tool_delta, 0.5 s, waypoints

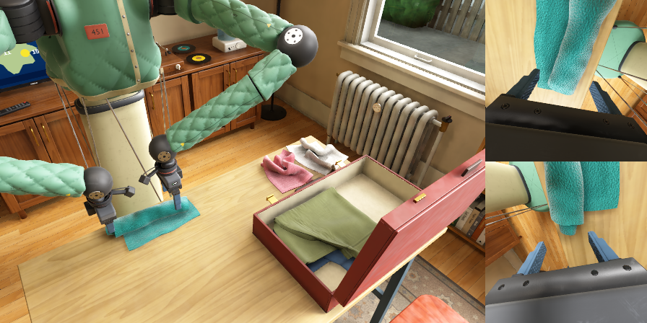R -426 849 757, -16 96 24, 53 29 -80, 79. L -238 863 869, 0 100 0, -54 0 84, 94. Base. Camera 939, 0 63 78, 100 -1 0

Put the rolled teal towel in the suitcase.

R548503504475501500518 L500500500 B500500500
